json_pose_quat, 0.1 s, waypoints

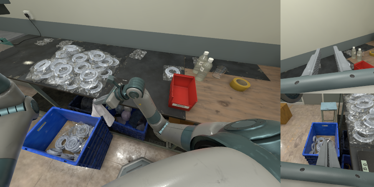R 498 74 1069, 42 72 -55, 80 -58 -15, 2. L 581 44 1482, 52 -85 -9, -86 -52 0, 40. Camera 127 -28 1507, 60 -24 -77, -37 -93 0
{"right": {"position": [0.498, 0.074, 1.069], "rotation": [0.271, -0.799, -0.370, -0.389], "gripper": 0.002}, "left": {"position": [0.581, 0.044, 1.482], "rotation": [0.333, 0.643, -0.361, 0.588], "gripper": 0.040}}

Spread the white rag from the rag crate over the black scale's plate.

{"right": {"position": [0.531, 0.093, 1.150], "rotation": [0.280, -0.776, -0.343, -0.449], "gripper": 0.006}, "left": {"position": [0.581, 0.043, 1.482], "rotation": [0.334, 0.644, -0.355, 0.589]}}
